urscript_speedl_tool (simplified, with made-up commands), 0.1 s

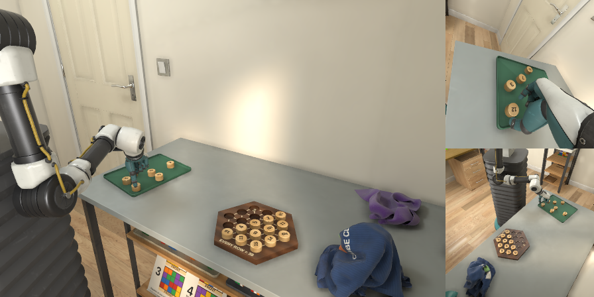R -329 532 946, 0 100 0, -26 0 97, 29, tips 15 17 125, 15 77 126, 6 43 74, -10 40 66, -21 40 59. Base. Camera 1359, 0 40 92, 100 1 0

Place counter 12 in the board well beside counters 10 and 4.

speedl(in_tool([-0.001, 0.000, 0.043, 0.00, 0.00, 0.00]), a=5)
rq_move(201)
set_thumb([0.000, 0.000, 0.000])
set_index([0.000, 0.000, 0.000])
set_middle([0.000, 0.000, 0.000])
set_ring([0.000, 0.000, 0.000])
set_little([0.000, 0.000, 0.000])
set_base([0.000, 0.000, 0.00])
